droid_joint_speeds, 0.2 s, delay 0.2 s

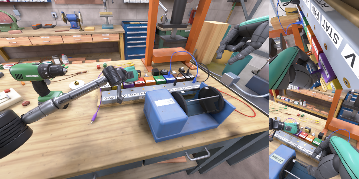R joints 127 87 -91 105 121 -77 17, 430 -303 283, -14 46 -88, 96 29 0, 10, tips 15 29 124, 15 65 125, 7 44 74, -10 40 66, -21 39 59. L joints 71 25 -68 90 28 -47 -25, 662 -5 65, 80 22 -56, -25 97 3, 0, tips 18 -37 124, 16 -56 125, 7 -45 63, -10 -43 56, -22 -41 51. Torso joints 246. Base. Head -4 33. Camera 141 -6 409, 77 -5 -64, -6 -100 1

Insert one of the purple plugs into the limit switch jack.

[0.00, 0.00, 0.00, 0.01, 0.00, 0.00, 0.00, 0.89, 0.000, 0.000, 0.000, 0.000, 0.000, 0.000, 0.000, 0.000, 0.000, 0.000, 0.000, 0.000, 0.000, 0.000, 0.000, 0.01, -0.01, 0.01, 0.00, 0.01, -0.02, 0.00, 1.00, 0.000, 0.000, 0.000, 0.000, 0.000, 0.000, 0.000, 0.000, 0.000, 0.000, 0.000, 0.000, 0.000, 0.000, 0.000, 0.001, 0.000, 0.000, 0.00, 0.00, 0.00]
